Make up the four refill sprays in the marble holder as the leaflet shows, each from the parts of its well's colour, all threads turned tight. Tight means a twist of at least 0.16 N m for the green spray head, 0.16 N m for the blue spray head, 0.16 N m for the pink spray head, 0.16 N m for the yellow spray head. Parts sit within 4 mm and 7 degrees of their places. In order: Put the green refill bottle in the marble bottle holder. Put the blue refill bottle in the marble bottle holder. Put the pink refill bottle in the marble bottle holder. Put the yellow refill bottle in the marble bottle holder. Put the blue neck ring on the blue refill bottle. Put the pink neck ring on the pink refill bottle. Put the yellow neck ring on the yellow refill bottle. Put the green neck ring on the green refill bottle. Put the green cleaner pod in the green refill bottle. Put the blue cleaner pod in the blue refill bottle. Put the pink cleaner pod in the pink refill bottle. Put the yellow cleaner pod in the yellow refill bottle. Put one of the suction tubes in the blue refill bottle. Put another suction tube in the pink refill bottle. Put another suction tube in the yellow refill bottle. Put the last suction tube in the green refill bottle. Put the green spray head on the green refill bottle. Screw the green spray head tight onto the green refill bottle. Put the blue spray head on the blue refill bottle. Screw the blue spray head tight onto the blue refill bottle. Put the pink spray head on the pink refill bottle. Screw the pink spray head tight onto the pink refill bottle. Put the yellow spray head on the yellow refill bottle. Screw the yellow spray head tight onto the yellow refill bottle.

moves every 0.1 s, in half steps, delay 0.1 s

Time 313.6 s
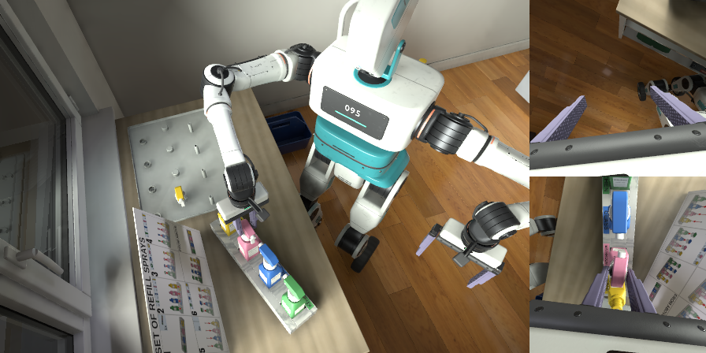C556 R486740362500600500414500449057e468667434 L617732328500600500422500563128e684687355

R500500500500500500537
hold
hold
hold
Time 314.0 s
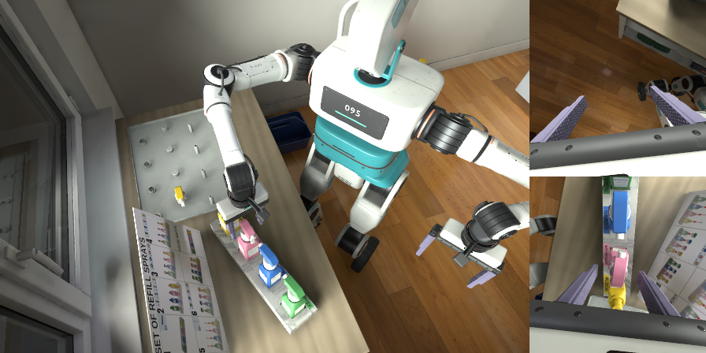C556 R486740362500600500414500449100e468667434 L617732328500600500422500563128e684687355

hold
R499500498500492500500
R500500497500454500500
R502500499500412500500
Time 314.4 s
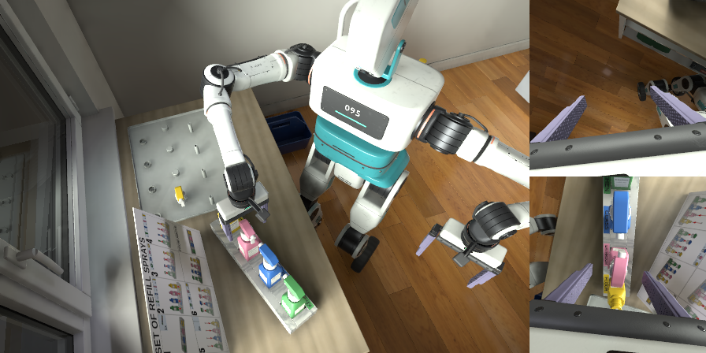C556 R486740361500600500418500443100e468667434 L617732328500600500422500563128e684687355

R500500500500394500500
R498500501500392500500
R500500500500392500500
R500502500500390500500
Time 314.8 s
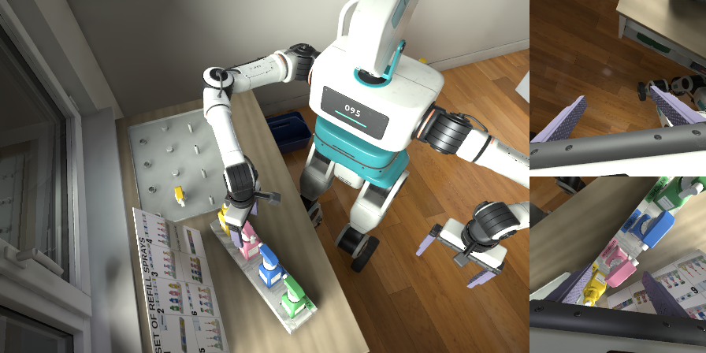C556 R486740361500600500473500404100e468669434 L617732328500600500422500563128e684687355

R500500500500390500500
R500500500500392500500
R500500500500392500500
R500500500500390500500
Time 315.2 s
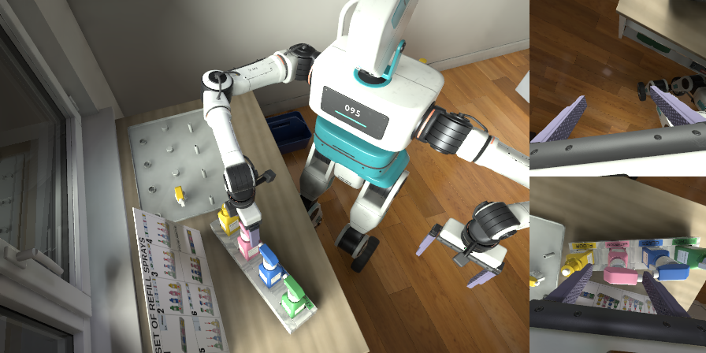C556 R486740361500600500553500416100e467671434 L617732328500600500422500563128e684687355

R500500500500390500500e500500500
R500500500500392500500
R500500500500392500500
R500500500500390500500
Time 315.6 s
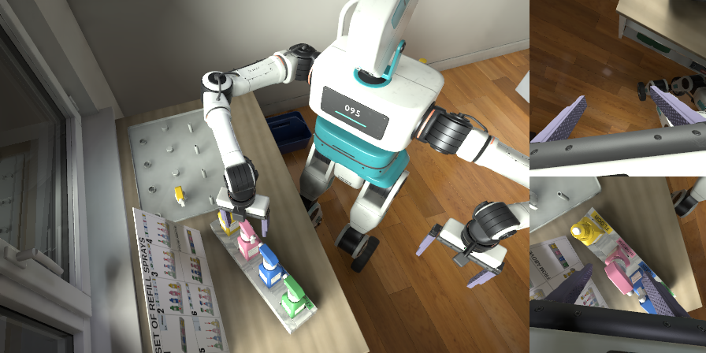C556 R486740361500600500600500493100e467673434 L617732328500600500422500563128e684687355

R500500500500390500500
R500500500500392500500
R500500500500392500500
R500500500500390500500
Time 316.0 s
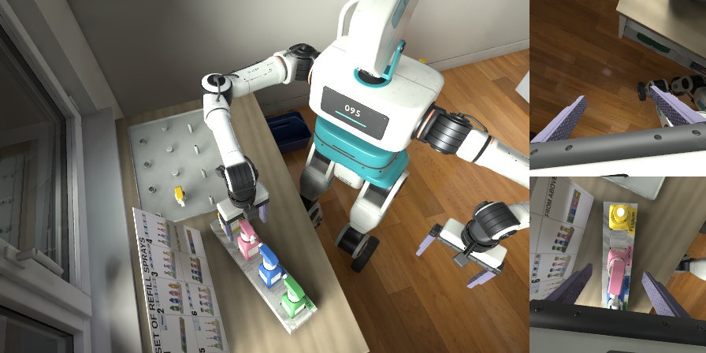C556 R486740361500600500579500562100e467674434 L617732328500600500422500563128e684687355

R500500500500390500500
R500500500500392500500
R500502500500392500500
R500502500501390502500
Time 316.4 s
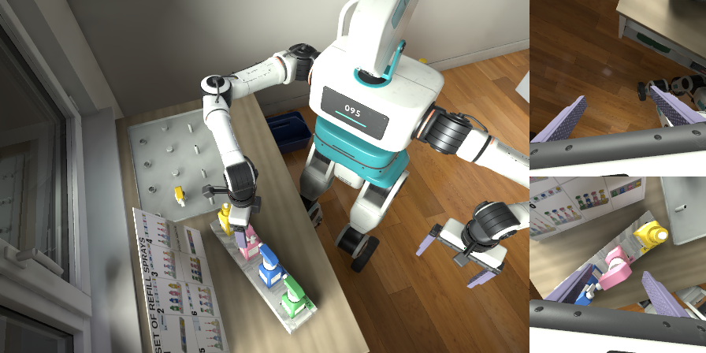C556 R486740361500600499507501600100e466676434 L617732328500600500422500563128e684687355

R500500500501390502500
R500500500500392500500e500498500
R500500500500392500500
R500498500500390500500
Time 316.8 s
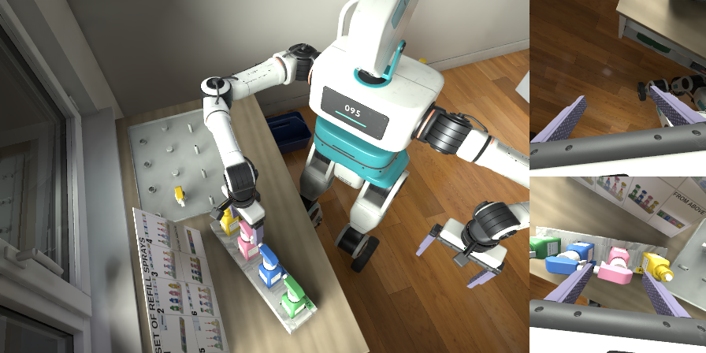C556 R486740361500600500431500572100e466677434 L617732328500600500422500563128e684687355

R500500500501390502500
R500500500501400502500
R500500500500438500500
R500500500500478500500
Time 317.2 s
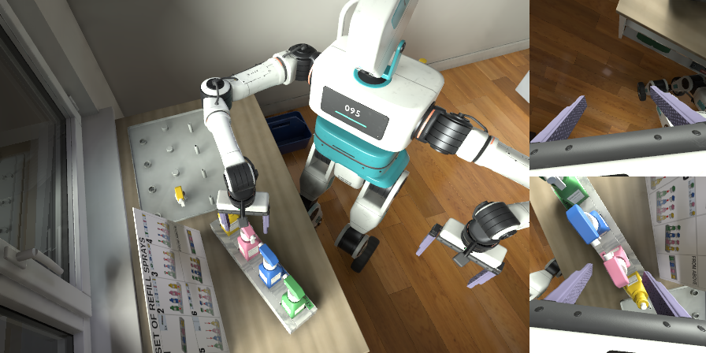C556 R486740361500600500400500499100e466677434 L617732328500600500422500563128e684687355

hold
hold
R500500500500502500460
R500500500500500500460
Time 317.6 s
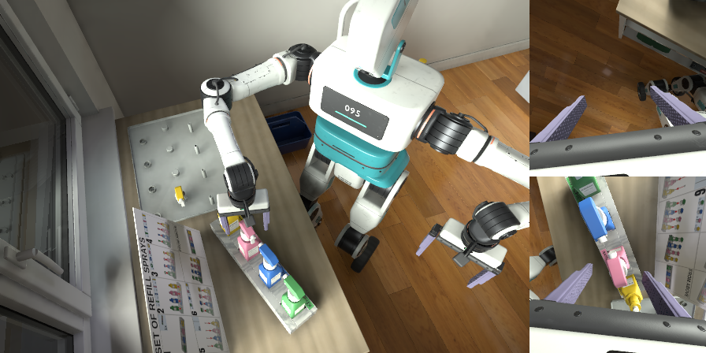C556 R486740361500600500401500489100e466678434 L617732328500600500422500563128e684687355

R500500500500500500460
hold
R500500500500500500460
R500500500500500500460
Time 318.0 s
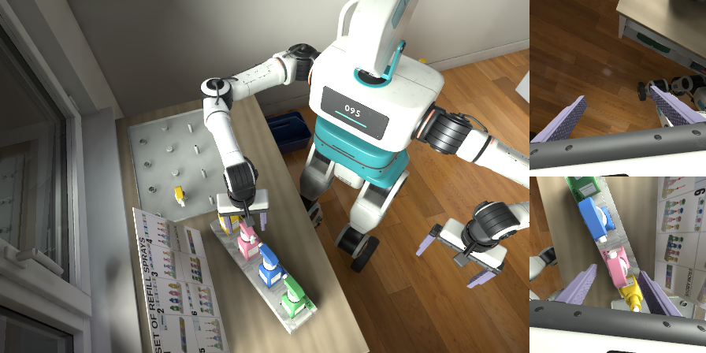C556 R486740361500600500401500490063e466678434 L617732328500600500422500563128e684687355

R500500500500500500460
R500500500500500500460
R500500500500500500490
R500500500500500500490
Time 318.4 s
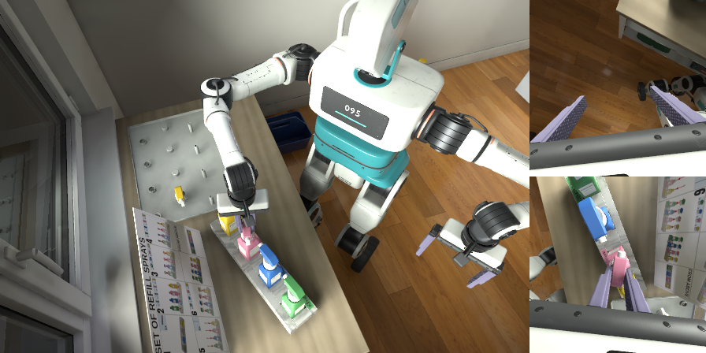C556 R486740362500600500401500489023e466678434 L617732328500600500422500563128e684687355

R500500500500508500490
R500500500500546500490
R500502500500588500500
R500502500500606500500
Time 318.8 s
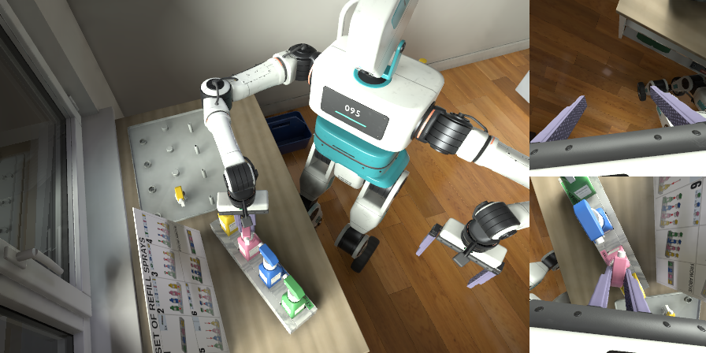C556 R486740361500600500401500514023e466677434 L617732328500600500422500563128e684687355

R500502500500608500500
R500502500500610500500e502490499
R500502500500610500500
R500502500500610500500
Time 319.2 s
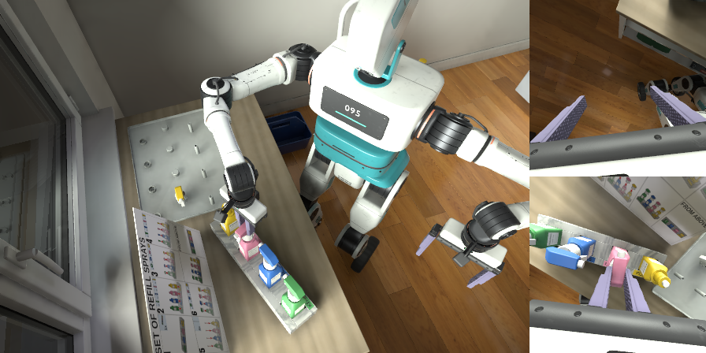C556 R486740361500600500435500576023e466676434 L617732328500600500422500563128e684687355

R500502500500610500500
R500502500500608500500
R500502500500608500500
R500500500500610500500
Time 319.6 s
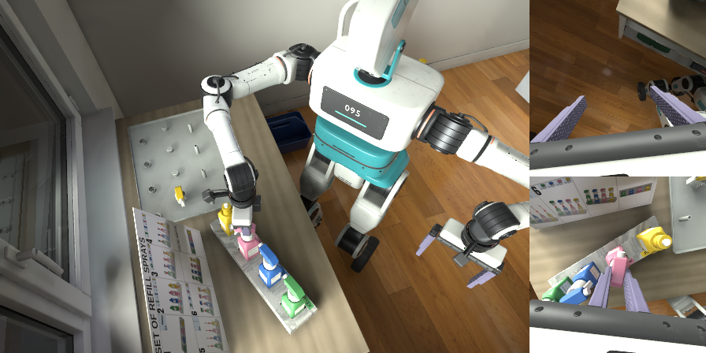C556 R486740361500600500513500599023e467675434 L617732328500600500422500563128e684687355

R500500500500610500500
R498502501500610500500
R498502501500610500500e501488502
R500502500500610500500
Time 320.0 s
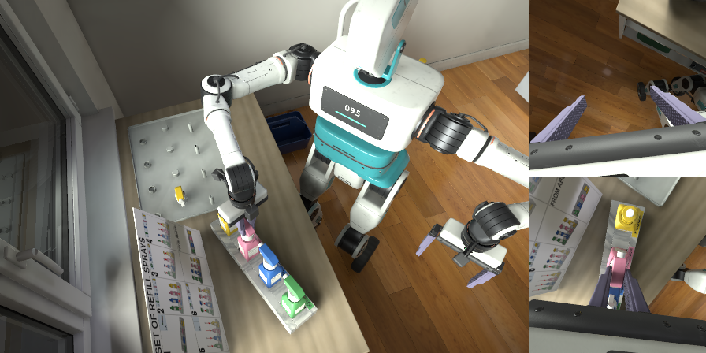C556 R486740361500600500582500557023e467675434 L617732328500600500422500563128e684687355

R500502500500608500500
R501502502500608500500
R501502502500610500500
R501502502500610500500
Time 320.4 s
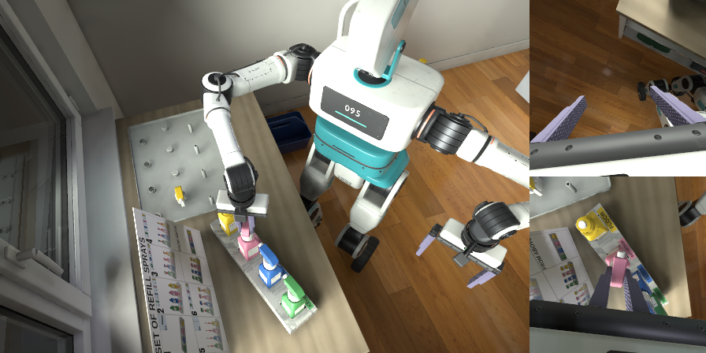C556 R486740361499600500594501467023e467672434 L617732328500600500422500563128e684687355

R500502500500610500500
R500502500500610500500
R501502502500608500500
R501502502500608500500
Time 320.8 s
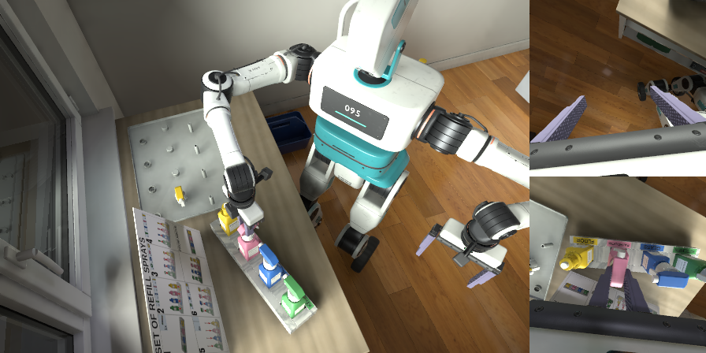C556 R486740361500600500548500412023e467671434 L617732328500600500422500563128e684687355

R500502500500610500500e503486500
R500502500500610500500
R502502499500610500500
R502502499500610500500
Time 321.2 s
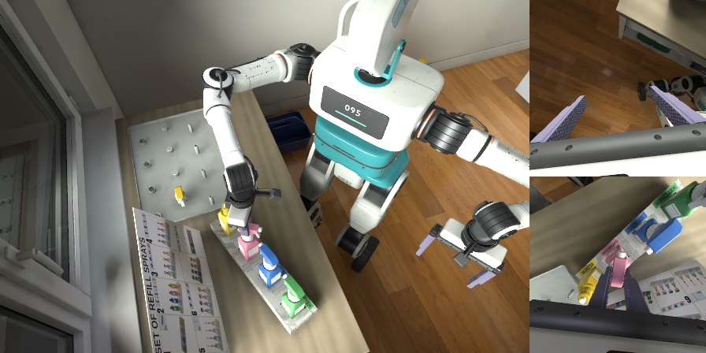C556 R486740362500600500467500406023e468669434 L617732328500600500422500563128e684686355

R500502500500602500500
R500502500500562500500
R500500500500520500500
hold
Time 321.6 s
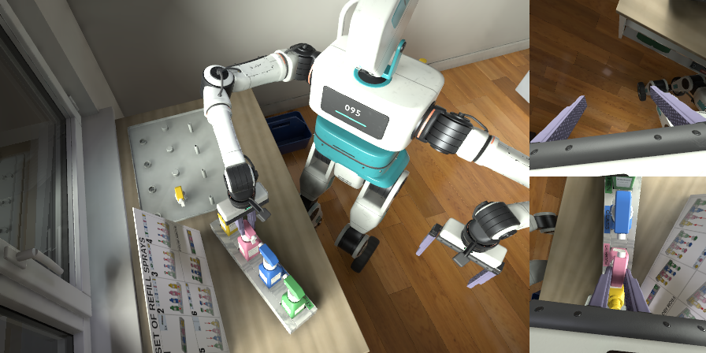C556 R486740362500600500415500448023e468667434 L617732328500600500422500563128e684687355

R500500500500500500500
R500500500500500500540
R500500500500500500540
R502500499500500500540
R502500499500500500540
R500500500500500500540
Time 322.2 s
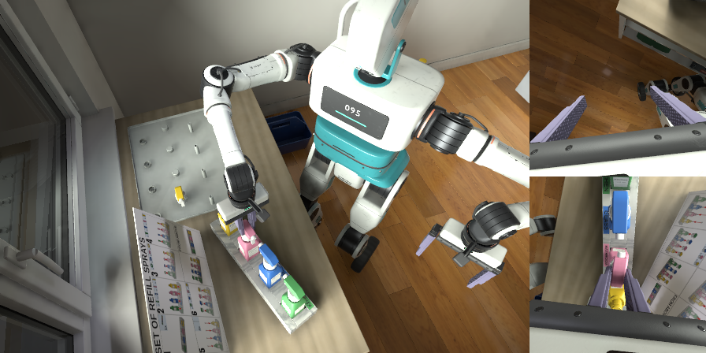C556 R486740362500600500414500449035e468667434 L617732328500600500422500563128e684687355

R500500500500500500540
R500500500500500500537
hold
hold
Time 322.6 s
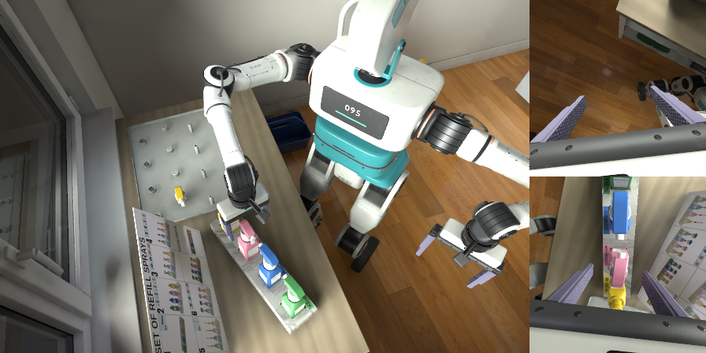C556 R486740361500600500414500449100e468667434 L617732328500600500422500563128e684687355

hold
R500500500500492500500
R500500500500454500500
R500500500500412500500
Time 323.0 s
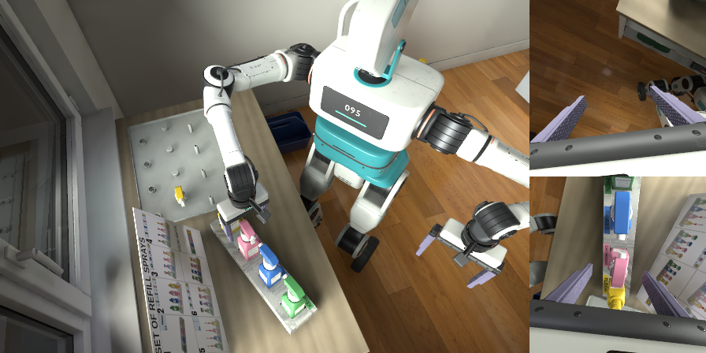C556 R486740361500600500418500443100e468667434 L617732328500600500422500563128e684687355

R498500501500394500500
R499500498500392500500
R500502500500392500500
R500500500500390500500
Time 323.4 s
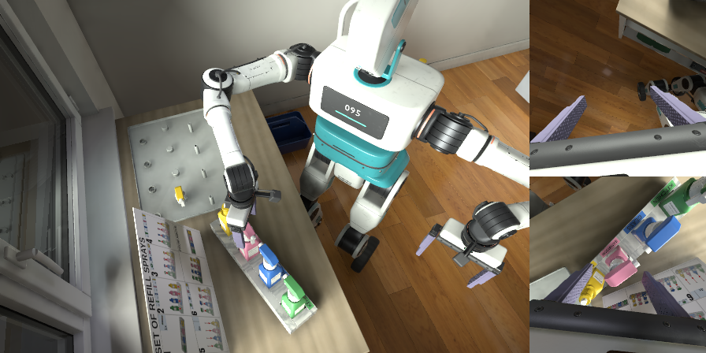C556 R486741361500600500494500400100e467670434 L617732328500600500422500563128e684687355

R498500501500390500500
R500500500500392500500
R500500500500392500500
R500500500500390500500e500502500
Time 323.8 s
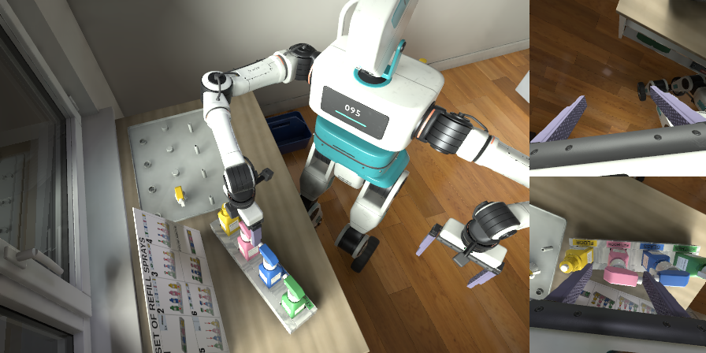C556 R486740362500600500562500421100e467672434 L617732328500600500422500563128e684687355

R499500498500390500500
R500500497500392500500
R500500500500392500500
R501500502500390500500
